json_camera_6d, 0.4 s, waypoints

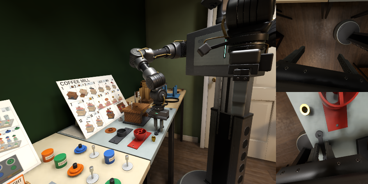R 121 217 735, 4 98 19, -85 -7 52, 21. L 248 27 309, 4 98 19, 64 -18 75, 110. Base. Camera 1227, -4 -98 -19
{"right": {"position": [0.121, 0.217, 0.735], "rotation": [-0.525, 0.188, -0.830, -0.850, -0.066, 0.523], "gripper": 0.021}, "left": {"position": [0.248, 0.027, 0.309], "rotation": [-0.771, -0.092, 0.631, 0.636, -0.176, 0.751], "gripper": 0.110}, "base": [0.000, 0.000, 0.000]}

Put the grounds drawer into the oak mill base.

{"right": {"position": [0.119, 0.186, 0.730], "rotation": [-0.532, 0.190, -0.825, -0.845, -0.066, 0.530], "gripper": 0.021}, "left": {"position": [0.248, 0.027, 0.309], "rotation": [-0.768, -0.090, 0.634, 0.639, -0.172, 0.749], "gripper": 0.110}, "base": [0.000, 0.000, 0.000]}
